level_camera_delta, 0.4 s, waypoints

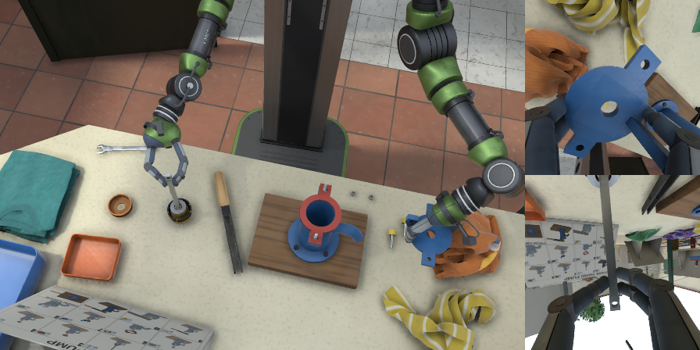R -212 1086 548, 20 25 -95, 98 1 21, 6, tips 0 -11 144, 12 12 146, -12 12 146. L 388 1116 425, -18 98 -8, -92 -20 -33, 66, tips 0 43 143, 12 -41 145, -12 -39 145. Camera 1277, 1 89 46, 100 -1 0

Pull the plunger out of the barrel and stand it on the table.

R500502502500500500513t500492500i500508500m500508500 L500498499499501500485t500471493i500521498m500515499
